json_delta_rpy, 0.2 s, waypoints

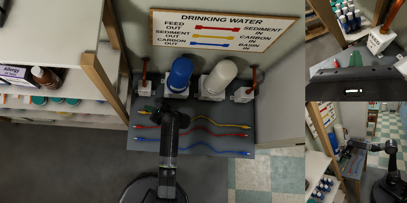R 546 348 97, 1 78 -62, 100 -2 0, 0. Base. Camera 339 200 1295, 20 11 -97, 48 -87 0

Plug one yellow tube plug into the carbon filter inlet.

{"arm": {"position": {"x": -5.2, "y": -2.9, "z": -14.0}, "rotation": {"roll": 0.0, "pitch": -0.3, "yaw": 13.1}, "grip": 0.35}, "base": {"forward": 0.3, "left": -0.4, "turn_left": 0.0}}
